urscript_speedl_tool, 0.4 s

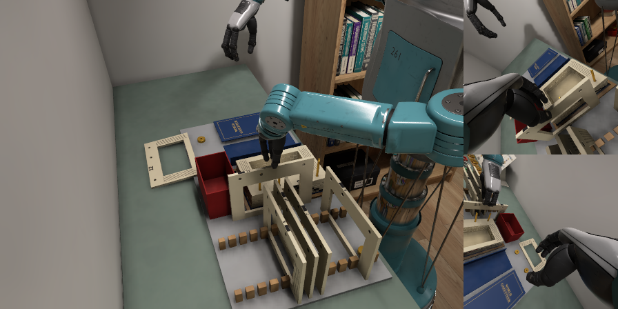R 6 436 979, 0 100 -1, -76 0 -65, 45, tips 15 17 124, 24 77 125, 6 77 125. L 65 569 665, 2 100 -7, 26 -7 -96, 16, tips 15 -31 124, 23 -62 125, 7 -63 125. Base. Camera 748, -3 64 77, 100 5 0

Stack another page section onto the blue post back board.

speedl(in_tool([0.000, 0.000, 0.000, 0.00, 0.00, 0.00]), a=5) # right
rq_move(134) # right
set_thumb([0.000, 0.000, 0.000]) # right
set_index([0.000, 0.000, 0.000]) # right
set_middle([0.000, 0.000, 0.000]) # right
speedl(in_tool([-0.002, -0.001, 0.017, -0.01, -0.01, 0.01]), a=5) # left
rq_move(210) # left
set_thumb([0.000, 0.000, 0.000]) # left
set_index([0.000, 0.000, 0.000]) # left
set_middle([0.000, 0.000, 0.000]) # left
set_base([0.000, 0.000, 0.000])
